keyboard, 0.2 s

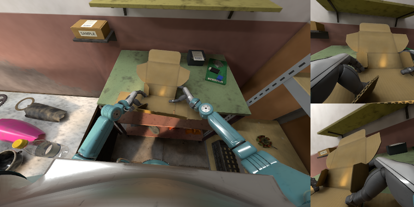R 107 518 409, -85 45 28, 18 -24 95, 86, tips 21 -5 124, 21 96 125, 4 95 125. L -61 523 360, 70 68 19, 10 16 -98, 44, tips 21 -21 123, 20 -77 125, 6 -82 124. Base. Head 4 57. Camera 1339, 0 84 54, 100 0 0

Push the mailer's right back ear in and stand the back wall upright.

R> x18 L> d1 r11 e1 z22 thumb -3 5 -1 index 0 -4 0 middle -1 -2 0
